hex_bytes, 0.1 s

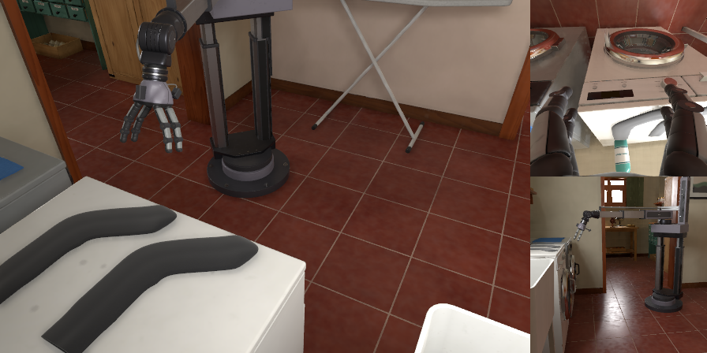R -302 543 881, -15 89 -42, 87 -8 -48, 126, tips 18 -74 147, 18 74 147, -18 74 147, -18 -74 147. Camera 1452, -2 60 80, 100 4 0

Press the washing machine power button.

83B7F6873800800800000800800800800800800800800800800800800
